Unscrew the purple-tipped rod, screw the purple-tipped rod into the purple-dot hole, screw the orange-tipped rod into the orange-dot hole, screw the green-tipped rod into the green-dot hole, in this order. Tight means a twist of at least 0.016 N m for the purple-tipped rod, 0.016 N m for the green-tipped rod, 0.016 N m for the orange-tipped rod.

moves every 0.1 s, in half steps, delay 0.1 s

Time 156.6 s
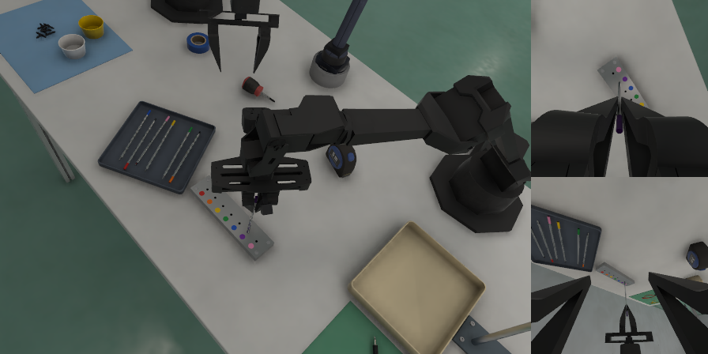C557 R501639396504584446600499507066 L515649325499600500400499497003

L498478493496640505500
L498480493496620505500
L498480493496596505500
L498480493498560506500
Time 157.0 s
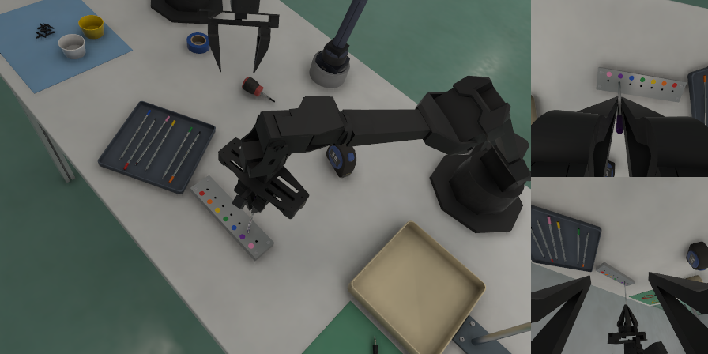C557 R501639396504584446600499507066 L515649325499600501433499574003

hold
hold
L501464496498482509510
L501450498497458510500
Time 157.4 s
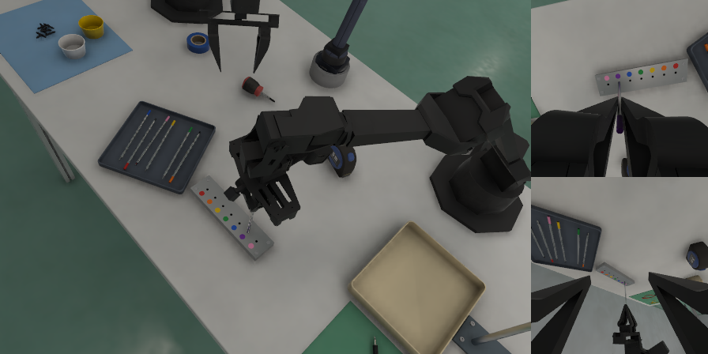C557 R501639396504584446600499507066 L515649325499600501448499586003

L501446498499420512500
L499440502498392513500
L498440503499370514500
L496448505500358513500
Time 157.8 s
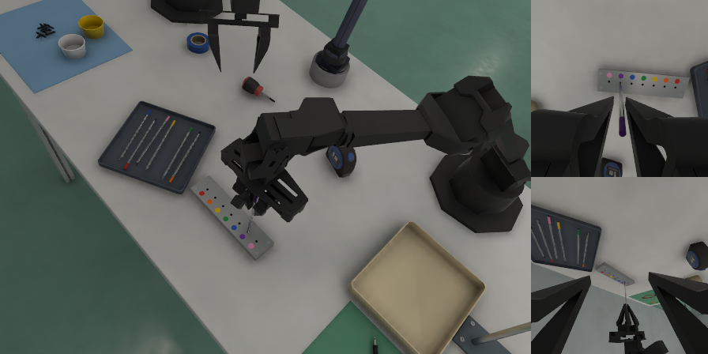C557 R501639396504584446600499507066 L515649325499600500416499555013

L496464505501354508500
L495478504501352506500
L495482504502352504500
L493484502502352504500
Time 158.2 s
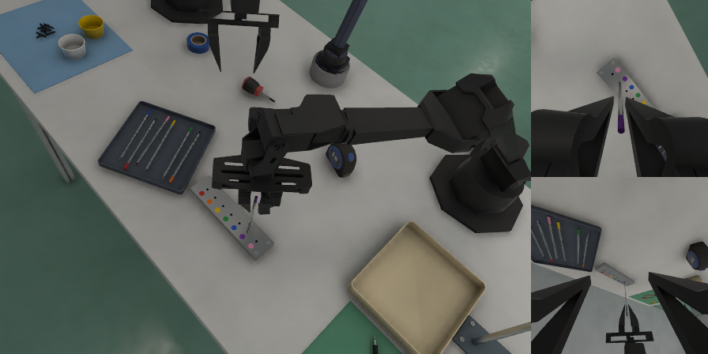C557 R501639396504584446600499507066 L515649325498600499403498476013

L494486501502352504500
L494486501502352504500
L494484501502352504500
L496484499502352504500
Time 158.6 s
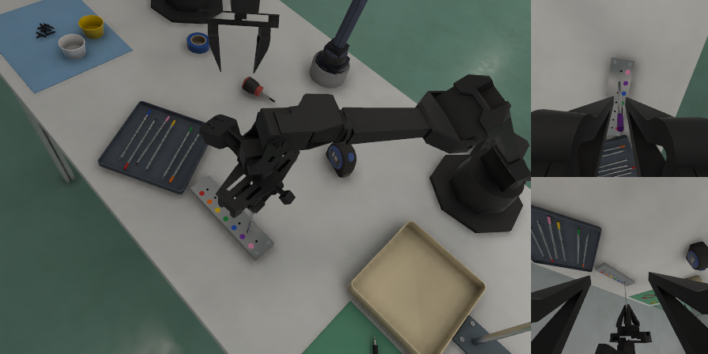C557 R501639396504584446600499507066 L515649325499600499444499417013

L497486498502352504500
L497486498502352504500
L498484496502352504500
L499484494502350504500
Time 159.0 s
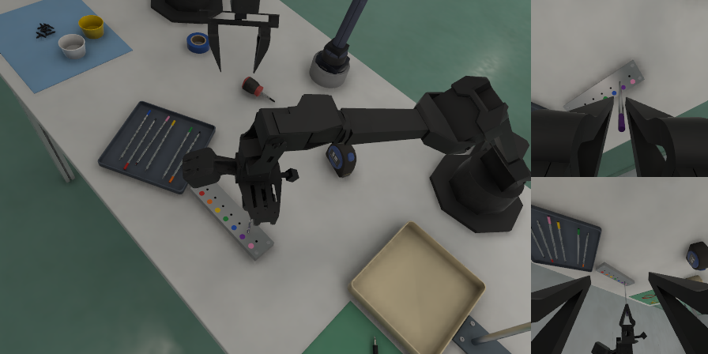C557 R501639396504584446600499507066 L514649325499600499535500406013

L499482494504350505500
L499482494504350505500
L498480496504352505500
L500476497504352505500
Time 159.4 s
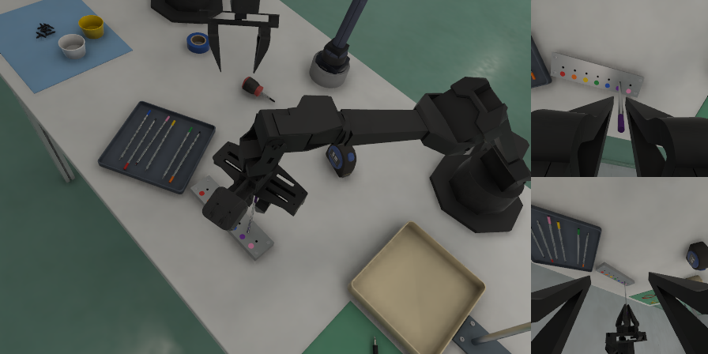C557 R501639396504584446600499507066 L514649325499600500593501464013

L500462497504352508500
L502450497503352510500
L502446497502352511500
L501446498502352511500
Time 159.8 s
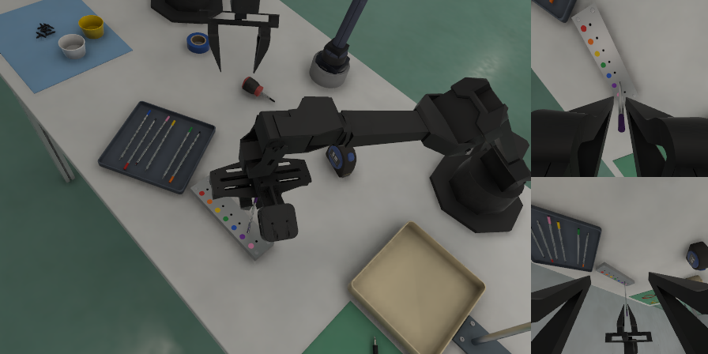C557 R501639396504584446600499507066 L515649325499600500594501535013

L503446500503352512500
L500444500503360512500
L500444500502382511500
L501444498502412511500
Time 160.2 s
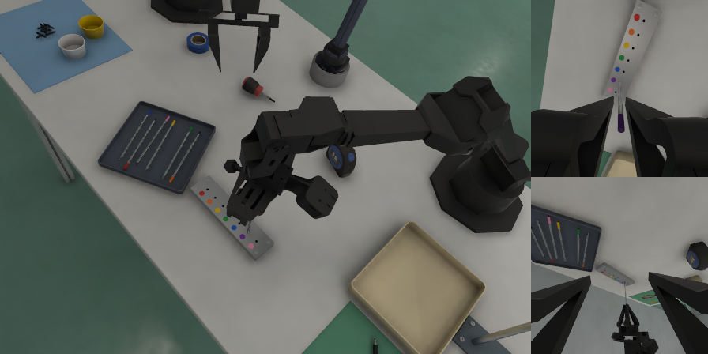C557 R501639396504584446600499507066 L515649325499600501529500596013

L501446498499446512500
hold
hold
hold
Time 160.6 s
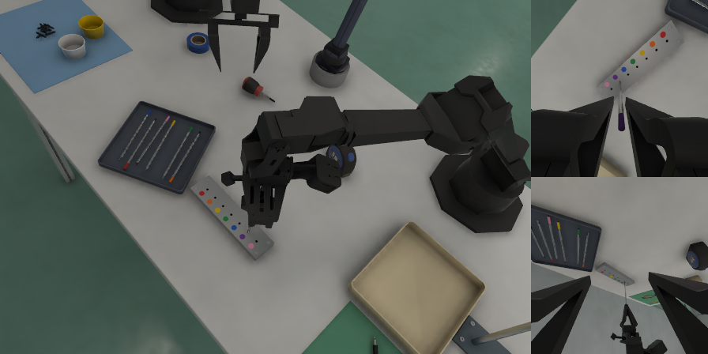C557 R501639396504584446600499507066 L515649325499600501499499600013

L497464498497518508487
L494480498498544506500
L492482497496582505500
L492484497495614504500
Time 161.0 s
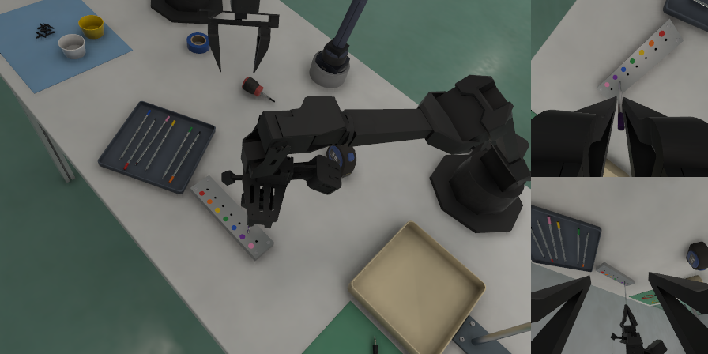C557 R501639396504584446600499507066 L515649325499600501507499600004

L491484498495634504500
L492484501495642504500
L492484501496646505500
L492482504496646505500
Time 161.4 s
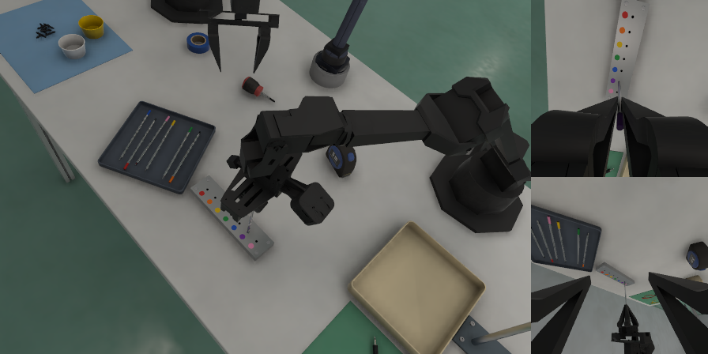C557 R501639396504584446600499507066 L515649325500600500575500566003

L492482504496648505500
L492480504496646505500
L494466505494648508500
L495452506493648510500
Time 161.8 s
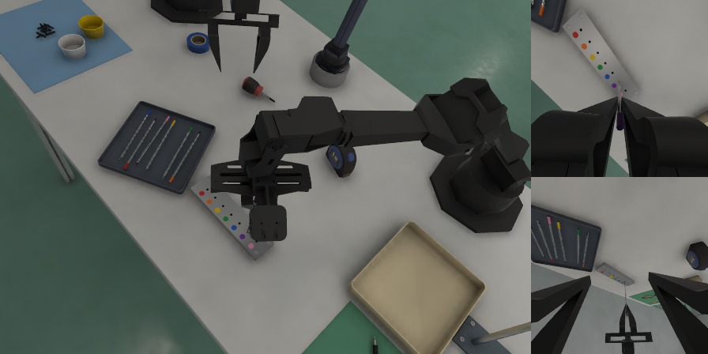C557 R501639396504584446600499507066 L515649324500600500599500489003

L498448506492648511500
L498448506492646511500
L500448507491646508500
L501448506491646508500
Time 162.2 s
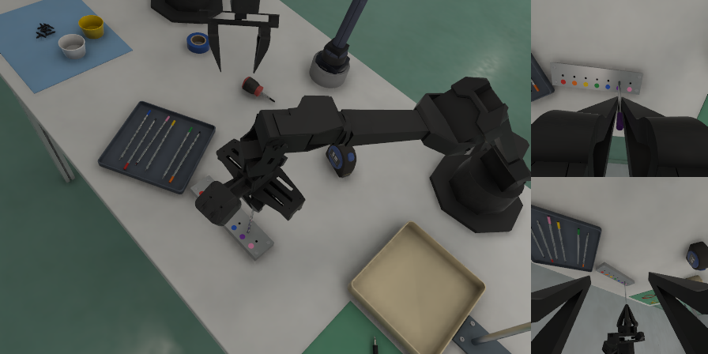C557 R501639396504584446600499507066 L514649325499600500559500419003

L501448506491648508500
L502446504493648510500
L502446504493648510500
L502446501493646510500
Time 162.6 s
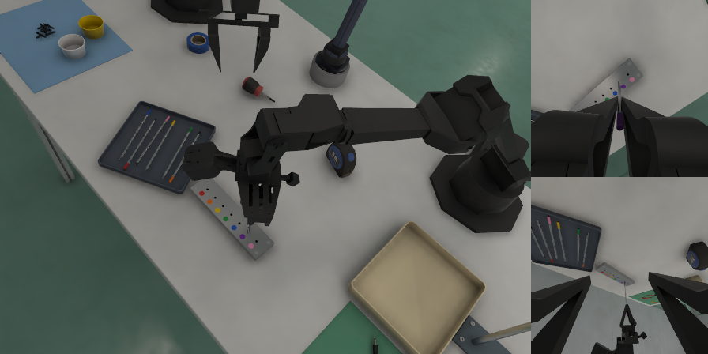C557 R501639396504584446600499507066 L514649325498600499491499400003

L503446500493646510500
L504446498491644508500
L504446498491644508500
L502448497491644508500
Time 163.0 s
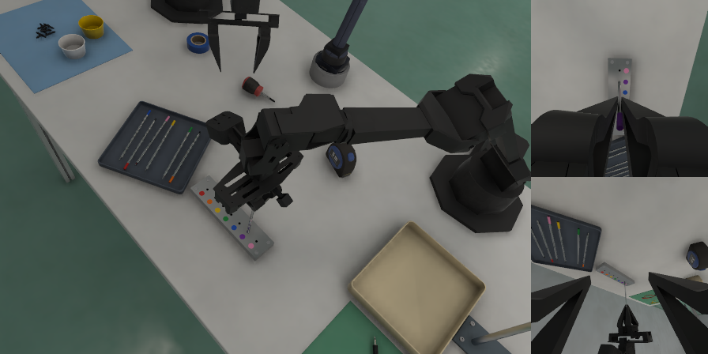C557 R501639396504584446600499507066 L515649325498600500415498448003

L502456497494646508500
L501466496495646506500
L499474494496646505500
L499480494495642504500
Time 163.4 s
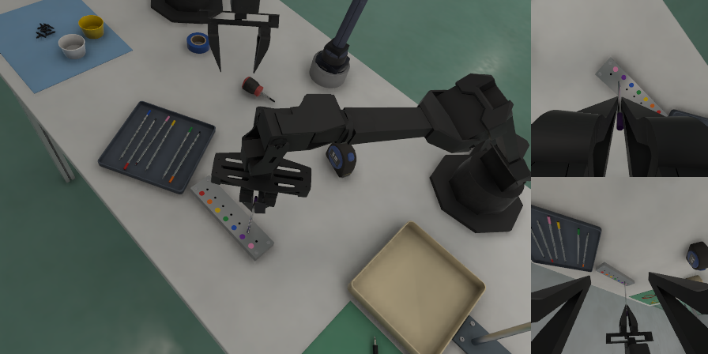C557 R501639396504584446600499507066 L515649325498600500404498528003

L496482495496622505500
L496482495496596505500
L496482495498560503500
hold
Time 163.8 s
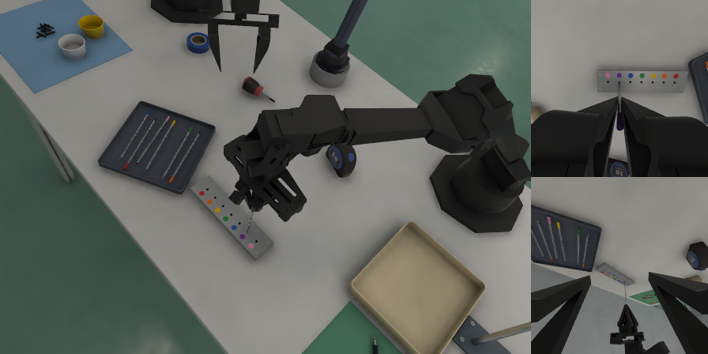C557 R501639396504584446600499507066 L515649325499600501442499581003

hold
L498464496498484509510
L500448497498460513509
L498444499498424513500
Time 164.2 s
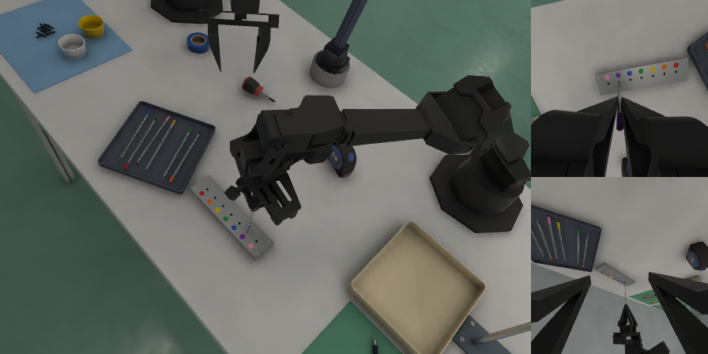C557 R501639396504584446600499507066 L515649325499600501445499583011

L499442502499394514500
L499440502500372513500
L498448503502362511500
L496462502501358508500
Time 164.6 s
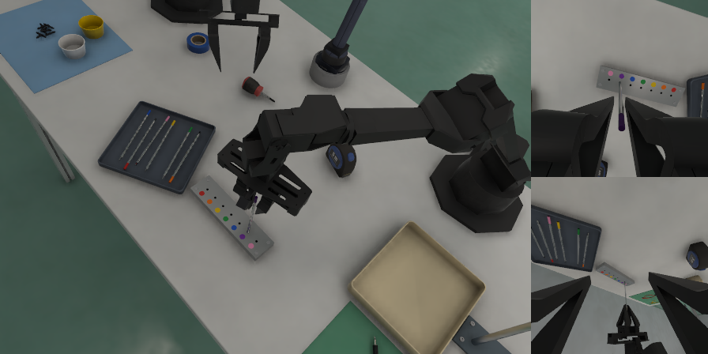C557 R501639396504584446600499507066 L515649325498600500412499548012

L494476501502356507500
L493482502501356506500
L493486502502356504500
L493486502502356504500
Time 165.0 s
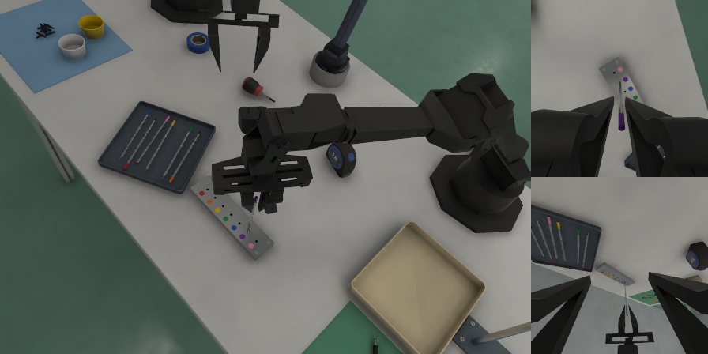C557 R501639396504584446600499507066 L515648325498600499408498460012

L494488501502356504500
L496486499502356504500
L496486499502356504500
L497486500502354504500
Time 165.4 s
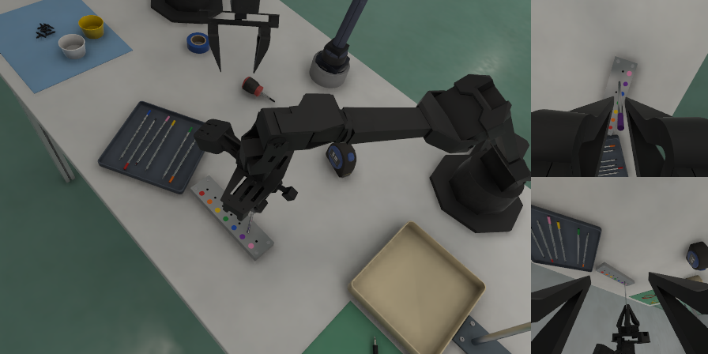C557 R501639396504584446600499507066 L515649325498600499457499410012

L497486498502354504500
L498484496502354504500
L498484496502354504500
L499482494502354504500
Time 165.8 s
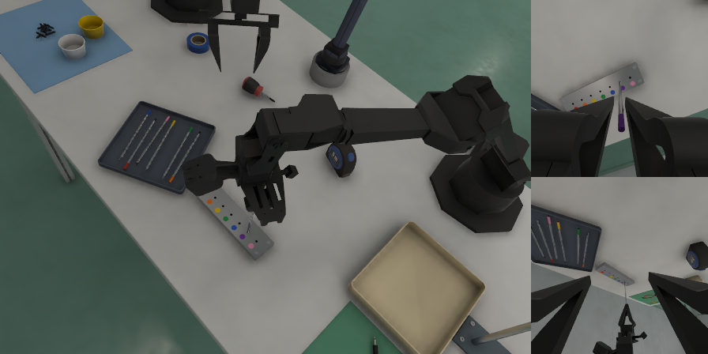C557 R501639396504584446600499507066 L515649325499600499546500411012

L499482494504354505500
L498482496504356505500
L498480496504356505500
L497464498504358508500
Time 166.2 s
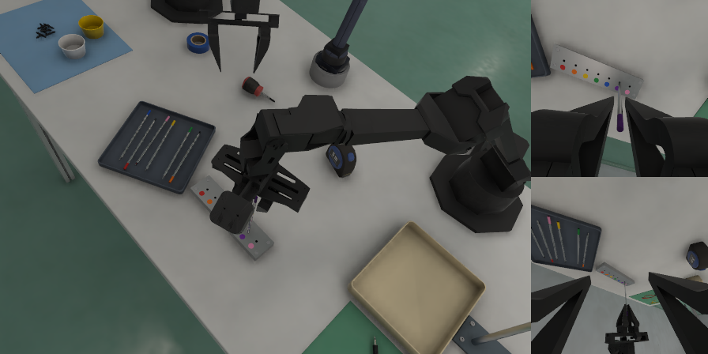C557 R501639396504584446600499507066 L515649325499600500593501464012

L498446499503362510500
L498446499502386511500
L498450499502414511500
L498454499500450510500
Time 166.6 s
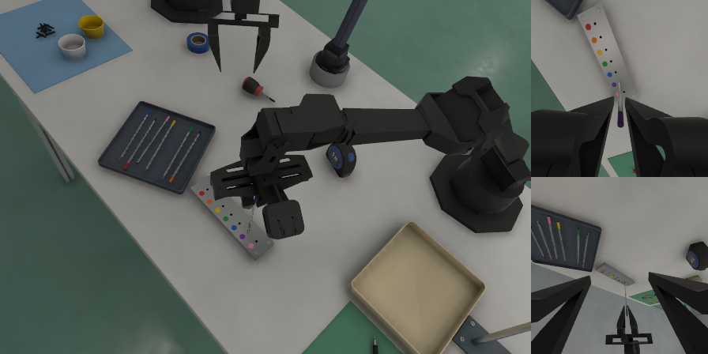C557 R501639396504584446600499507066 L515648325499600500589501545012

hold
L500454497497490510500
hold
hold
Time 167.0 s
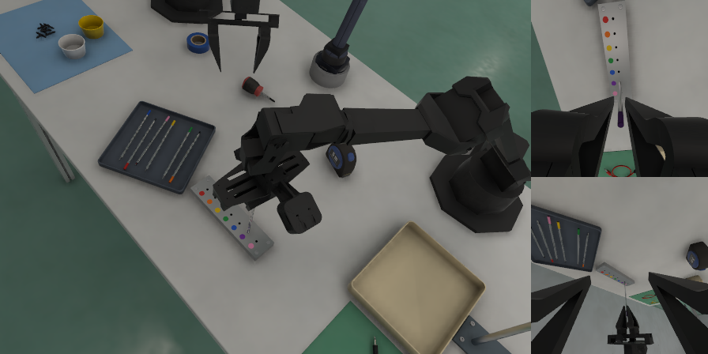C557 R501639396504584446600499507066 L515648325498600500582501558012

L500454497497512510487
L498458499496532509500
L497472500496570505500
L496486502495602504500
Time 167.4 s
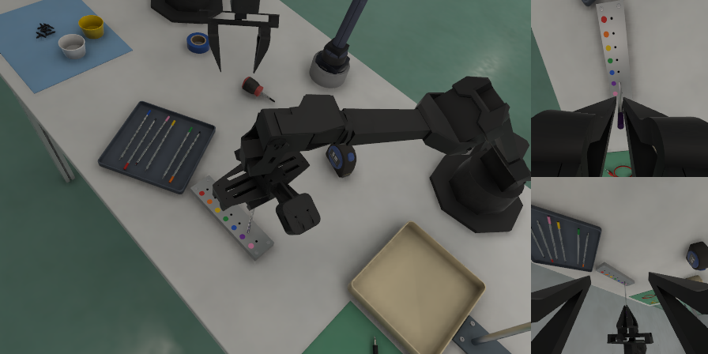C557 R501639396504584446600499507066 L515648325499600500587501550004

L496488502495626504500
L496484502495638504500
L496470502494644505500
L498456503492646507500
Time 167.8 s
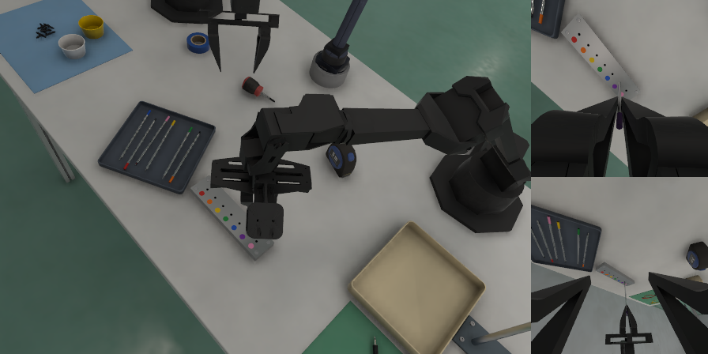C557 R501639396504584446600499507066 L515648325499600500600501493003

L499454504491646508500
L499454504491644508500
L499454504491644508500
L500456503491644508500
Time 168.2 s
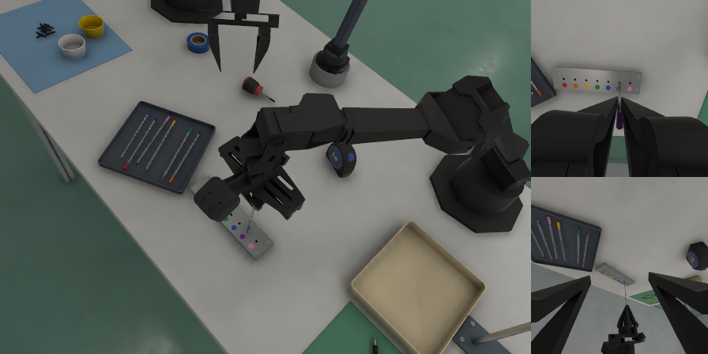C557 R501639396504584446600499507066 L515648325499600499555500417003

L500456503494646508500
L500456503494646508500
L500456503494644508500
L502456501494642508500
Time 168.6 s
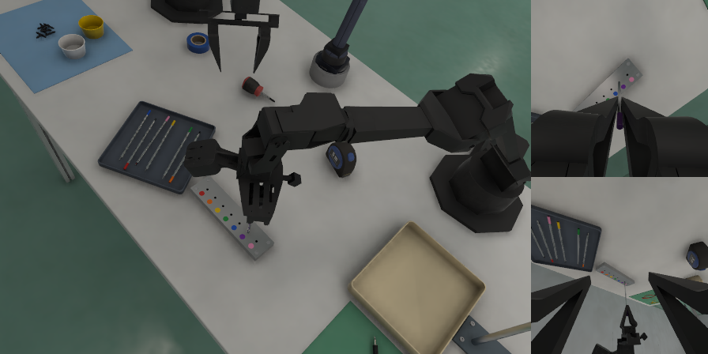C557 R501639396504584446600499507066 L515648325498600499477499403003

L502456501494642508500
L503456500492644507500
L501456498492644507500
L501458498492644507500
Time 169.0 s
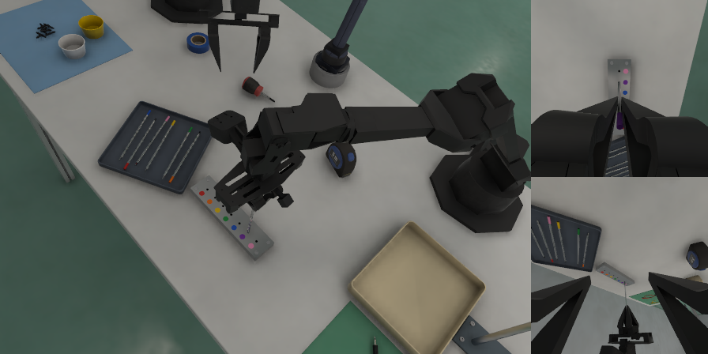C557 R501639396504584446600499507066 L515648325498600500413498450003

L500466497494644505500
L498476496495644504500
L498484496496644502500
L498492496496640502500
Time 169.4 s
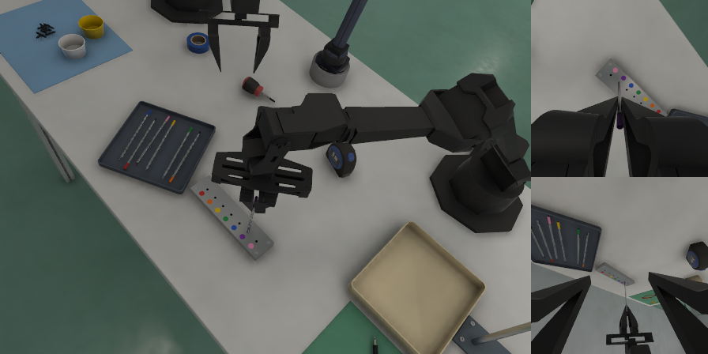C557 R501639396504584446600499507066 L515648325498600500404498529003

L498492496499620502500
L498492496499594502500
L498492496499558502500
hold
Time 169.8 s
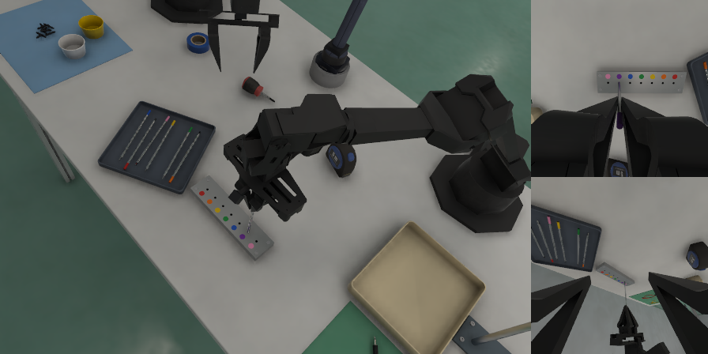C557 R501639396504584446600499507066 L515648325498600500442499581003

hold
L500474497498484506510
L500460500498460509509
L499456502500424510500
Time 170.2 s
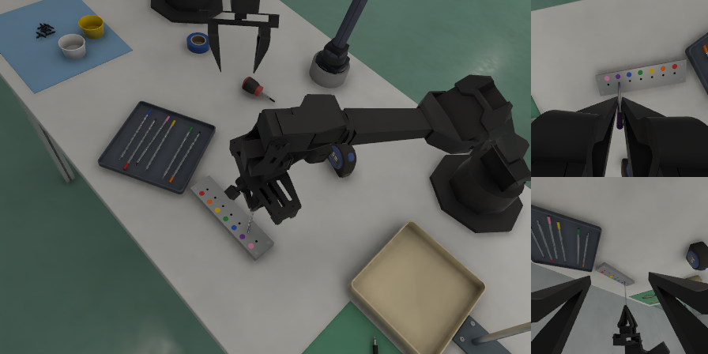C557 R501639396504584446600499507066 L515648325498600500445499583012

L499454504500396510500
L499452504502374511500
L499454504502362511500
L498464503501358508500
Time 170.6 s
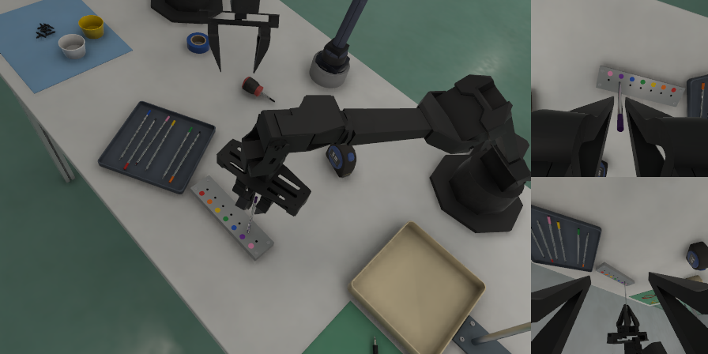C557 R501639396504584446600499507066 L515649325499600500412499548012

L494472501501356506500
L494476501501356506500
L496482502501356506500
L496488502502356504500
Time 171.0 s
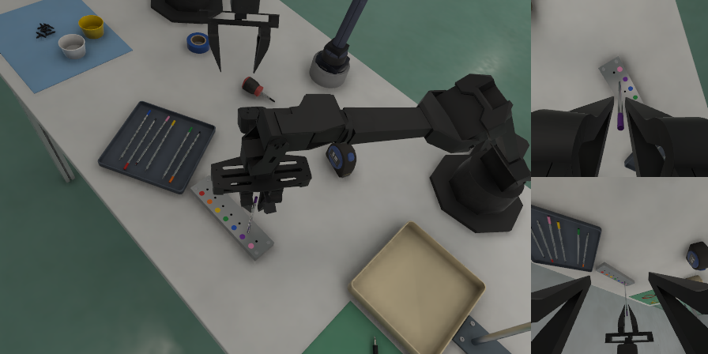C557 R501639396504584446600499507066 L515648325498600500408498460012

L498488503502356504500
L496488502502356504500
L497488500502356504500
L497486498502358504500
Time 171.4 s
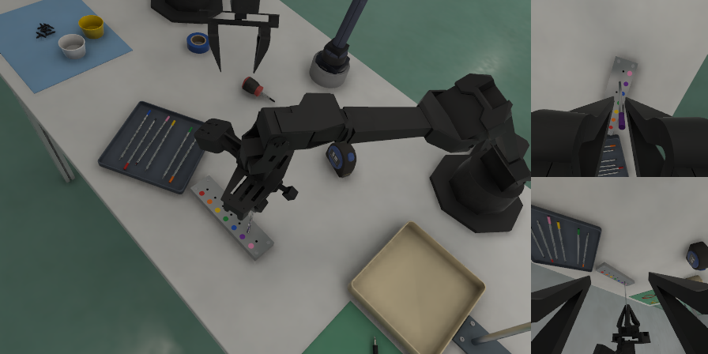C557 R501639396504584446600499507066 L515649325498600499467499406012

L497486498502364504500
L498484496502388504500
L496484495500414503500
L496484495500448503500
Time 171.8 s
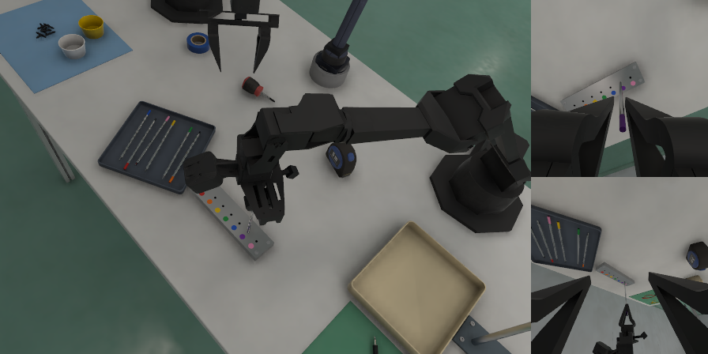C557 R501639396504584446600499507066 L515649325499600499531500405012

hold
hold
hold
L502468497498514506487
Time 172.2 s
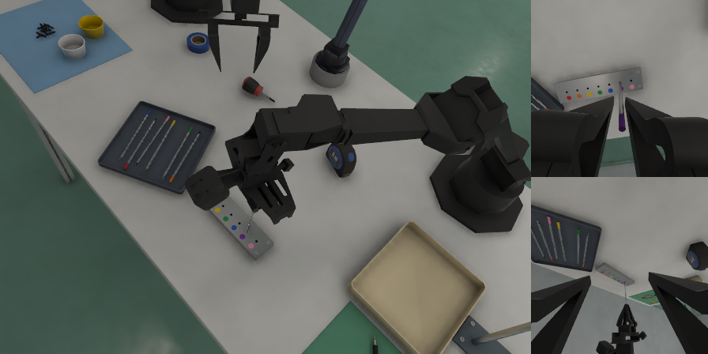C557 R501639396504584446600499507066 L514649325499600499551500414012

L502454497497536510500
L505452496496572509500
L503450500494604511500
L503450500493626510500
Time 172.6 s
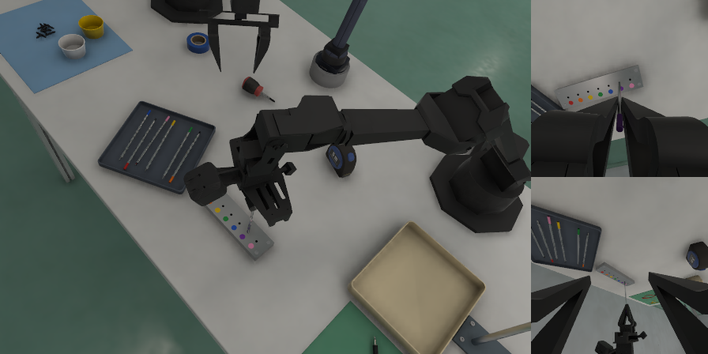C557 R501639396504584446600499507066 L515649325499600499530500405004

L503450500493636510500
L503450500494640508500
L504450498492642507500
L504450498492642507500
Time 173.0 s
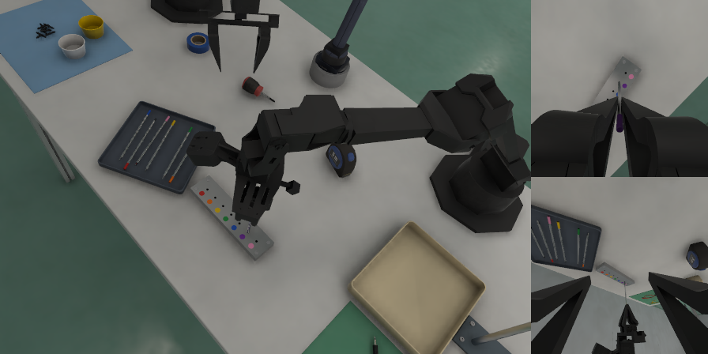C557 R501639396504584446600499507066 L515649325498600500465499406003

L502450497491642508500
L504450498491642508500
L504450498493642510500
L502452497492642507500
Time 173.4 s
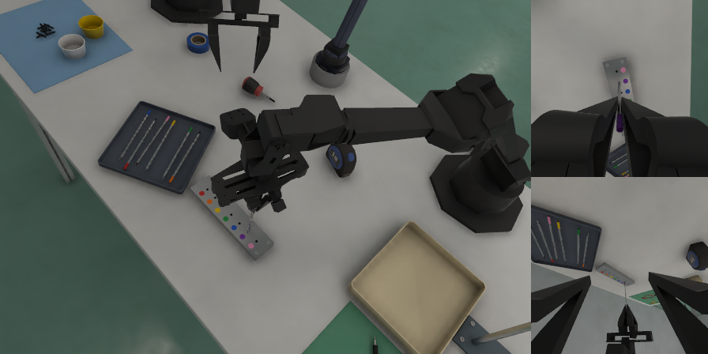C557 R501639396504584446600499507066 L515649325498600500408498461004

L502456494492642507500
L502468494495642504500
L500482493496638502500
L499484494498618503500
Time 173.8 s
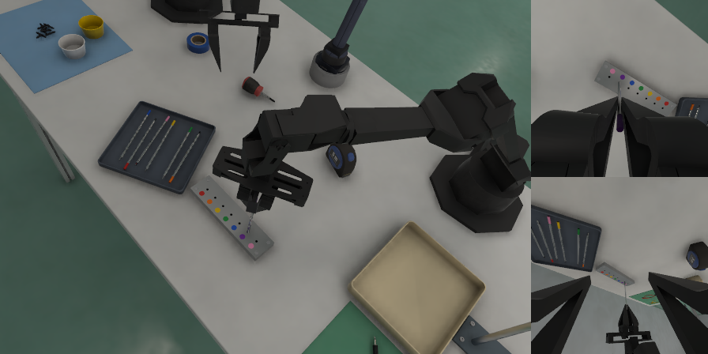C557 R501639396504584446600499507066 L515649325498600500413498549004

L499484494498592503500
L499484494498556503500
hold
hold
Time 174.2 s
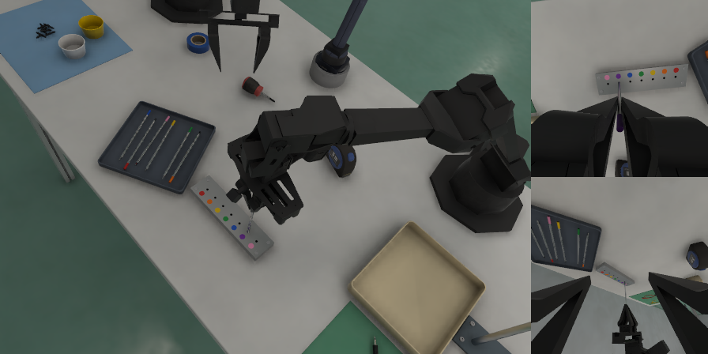C557 R501639396504584446600499507066 L515649325498600500447499585004

L500468497498484506510
L501454498498458509509
L502450501500420510500
L500448503500390510500
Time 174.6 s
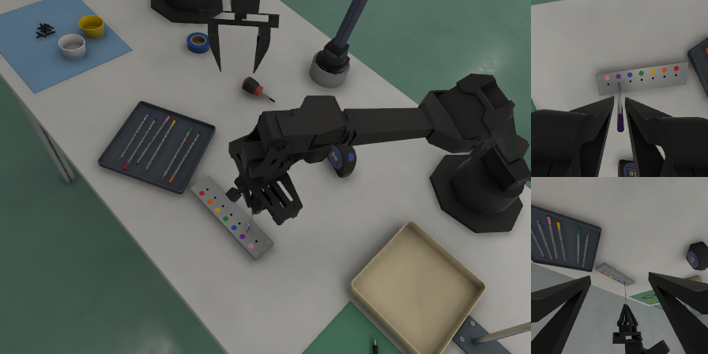C557 R501639396504584446600499507066 L515649325498600500442499581013

L500448503502368511500
L498450503502356511500
L498464503501352508500
L494478501501350506500
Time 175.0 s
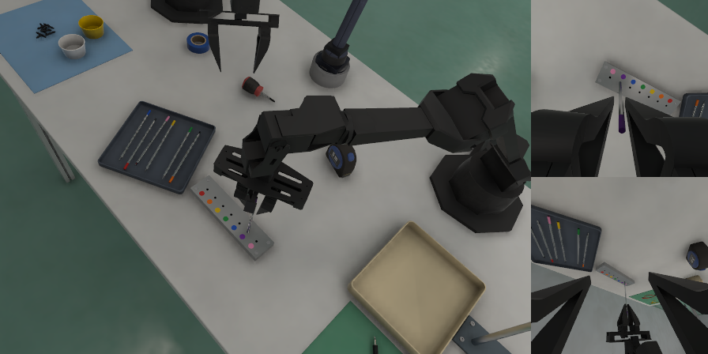C557 R501639396504584446600499507066 L515649325499600500404499527013

L494482501502350504500
L494482501502350504500
L496486502502352504500
L497486500502352504500
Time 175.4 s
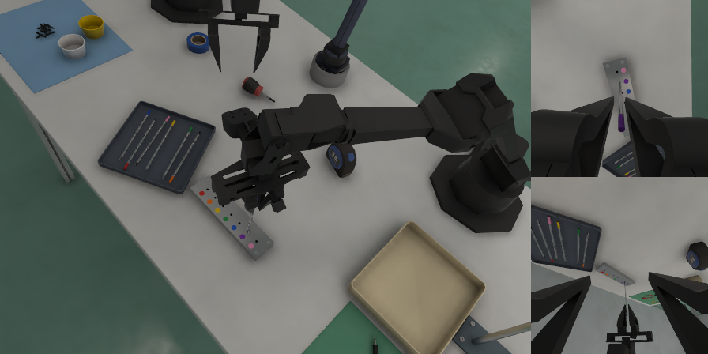C557 R501639396504584446600499507066 L515649325499600500423499437013

L496484502502352504500
L497484500502350504500
L496484499502350504500
L497484498502350504500
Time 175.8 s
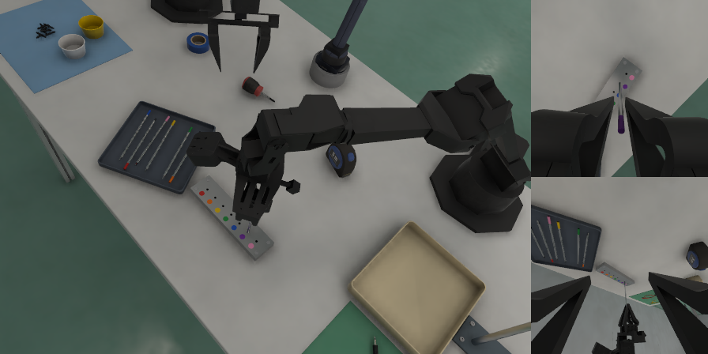C557 R501639396504584446600499507066 L515649325499600500496499400013

L497484498502352504500
L498484496502358504500
L499484494502380504500
L499484494502410504500
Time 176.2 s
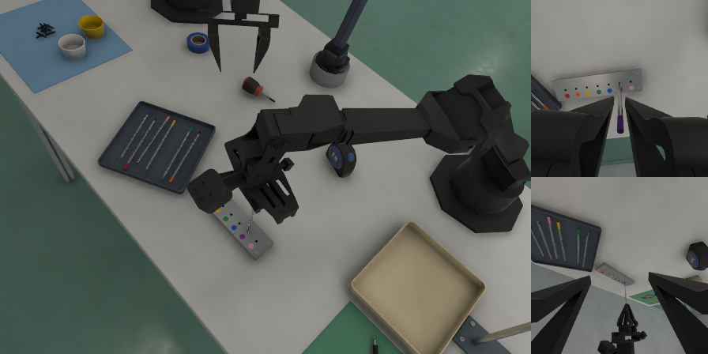C557 R501639396504584446600499507066 L515649325499600500570500429013

L498484496502446504500
L497484498500472503500
hold
hold
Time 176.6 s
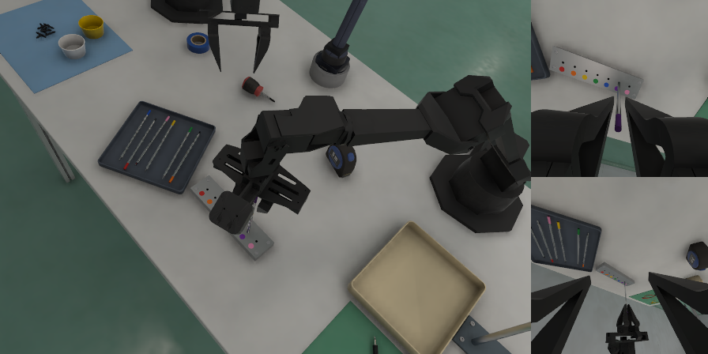C557 R501639396504584446600499507066 L515649325499600500588501453013

L496484499499520504487
L497482500496546505500
L496466502495586506500
L499452502493616510500
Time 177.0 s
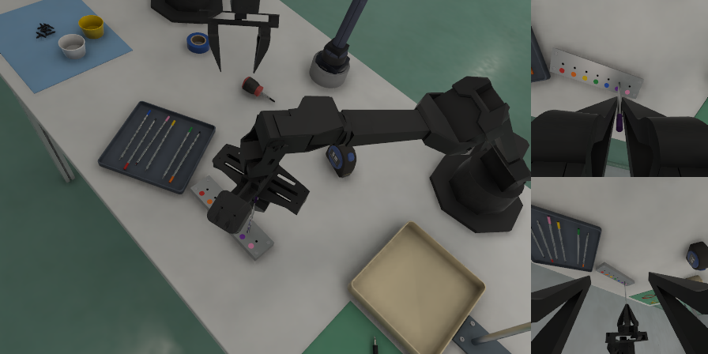C557 R501639396504584446600499507066 L515649325499600500582501443003

L500450503493636510500
L500450503493644510500
L500450503491646508500
L500450503491646508500
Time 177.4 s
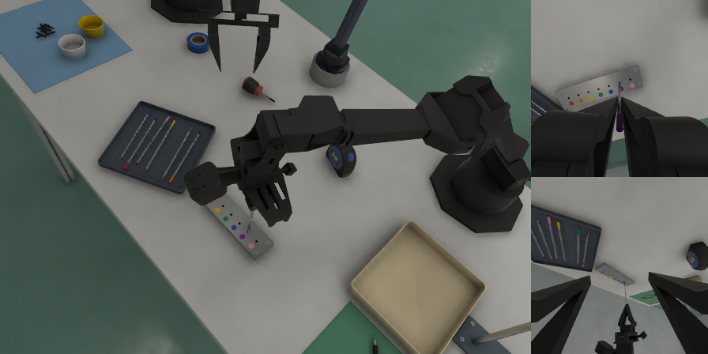C557 R501639396504584446600499507066 L515649325499600500521500402003

L502450501491646508500
L502450501493646510500
L503450500493646510500
L502450497493646510500
